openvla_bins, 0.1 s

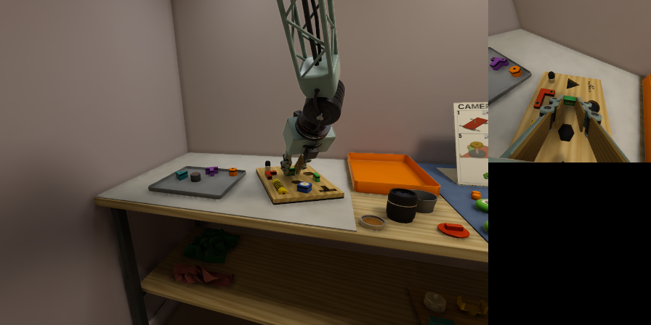R 170 19 866, -5 48 88, 99 -9 10, 31. Base. Camera 327, -4 -96 -29

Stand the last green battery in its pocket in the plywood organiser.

128 129 128 128 128 128 37 128 128 128
